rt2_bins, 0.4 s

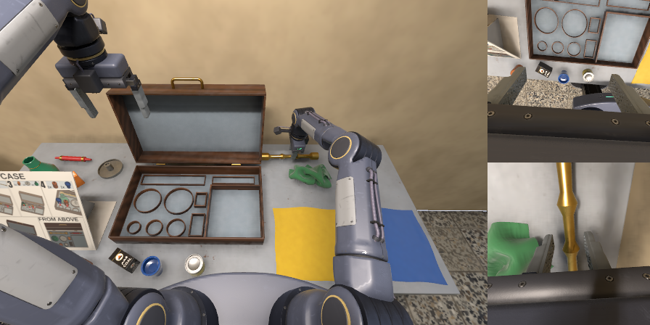R 697 -220 51, 10 0 -99, 99 2 10, 39. L 448 282 481, 0 0 -100, 0 -100 0, 110. Base. Head 0 52. Camera 49 0 800, 62 0 -79, 0 -100 0

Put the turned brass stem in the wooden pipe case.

0 131 132 109 128 127 126 164 128 128 128 128 128 128 0 128 128 128 128 128
